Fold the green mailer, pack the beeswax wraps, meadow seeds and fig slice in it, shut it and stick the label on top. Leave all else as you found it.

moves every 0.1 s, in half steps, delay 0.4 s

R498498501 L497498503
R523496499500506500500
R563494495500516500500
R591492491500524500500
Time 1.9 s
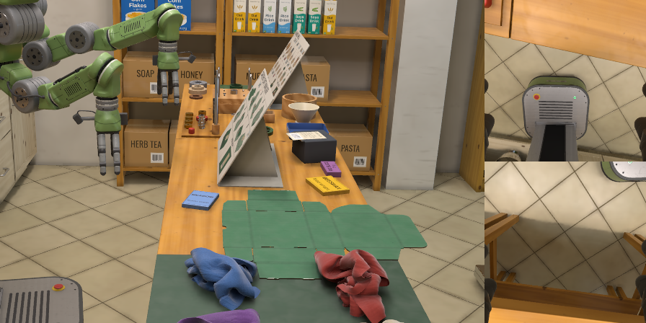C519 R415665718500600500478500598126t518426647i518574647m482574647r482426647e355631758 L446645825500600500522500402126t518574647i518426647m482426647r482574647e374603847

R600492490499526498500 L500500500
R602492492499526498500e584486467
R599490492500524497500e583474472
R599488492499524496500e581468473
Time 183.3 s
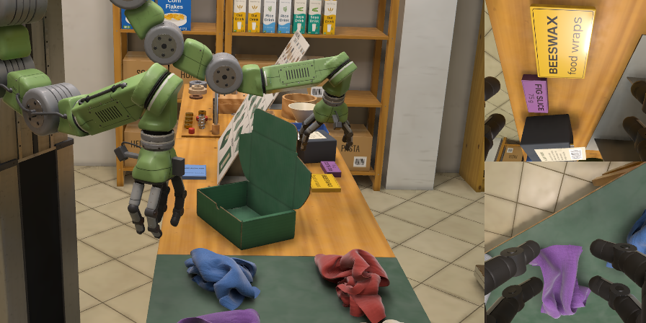C519 R466639559500600500543500590042t519471647i518529646m482529646r482471647e408599605 L566656746496593537401500489112t518564647i518436646m482436647r482563647e491601716

hold
L499532511
L503566523500498500500
L506584529
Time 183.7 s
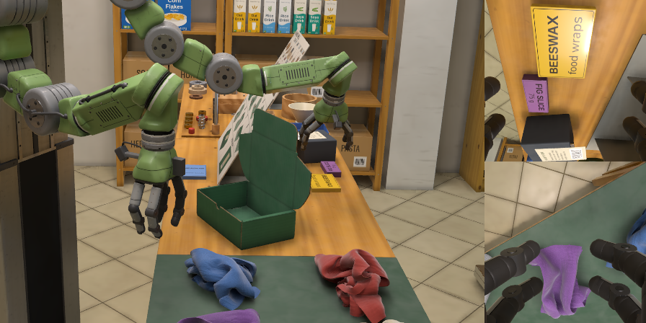C519 R466639559500600500543500590042t519471647i518529646m482529646r482471647e408599605 L566656746496593537401500489112t518564647i518436646m482436647r482563647e491601716

L506578526499498498500r500501500
L502570519
L500560513
L498554504e528464506
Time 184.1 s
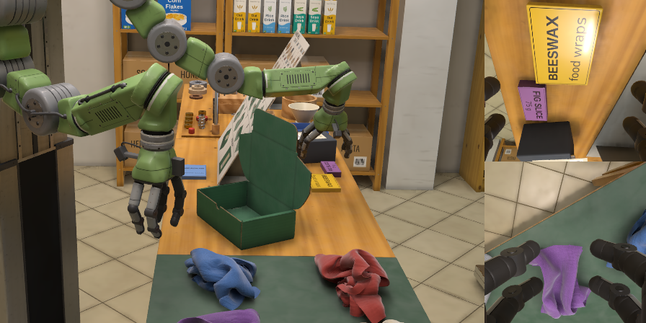C519 R466639559500600500543500590042t519471647i518529646m482529646r482471647e408599605 L567665749495593538401499488112t518564647i518436646m482436647r482563647e492601717

L497546500e537448504
L497526497
hold
hold
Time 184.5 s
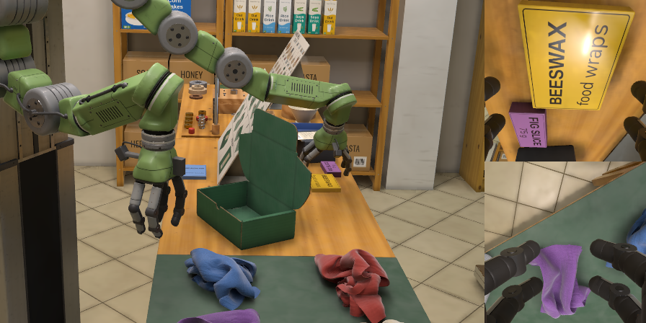C519 R466639559500600500543500590042t519471647i518529646m482529646r482471647e408599605 L568681753494593537401499487112t518564647i518436646m482436647r482564647e499596720

hold
hold
hold
L494496499
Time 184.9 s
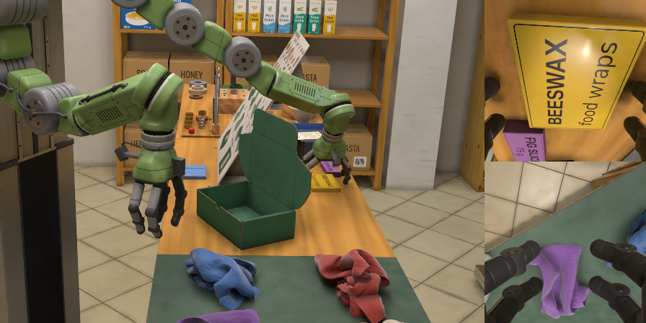C519 R466639559500600500543500590042t519471647i518529646m482529646r482471647e408599605 L568685753495593537401500487112t518564647i518436646m482436647r482564647e502591721

L493496498
hold
hold
hold
Lt500497500i500503500m500502500r500498500
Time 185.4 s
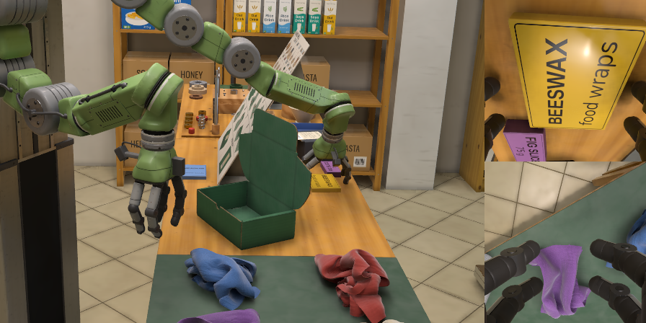C519 R466639559500600500543500590042t519471647i518529646m482529646r482471647e408598605 L568685753495593537401500487112t518564647i518436646m482436647r482564647e502591721

Lt500491500i500509500m500508500r500492500
Lt500488500i500512500m500511500r500489500
Li500512500m500511500r500489500
Lt500494500i500512500m500511500r500489500
Lt500496500i500512500m500512500r500489500
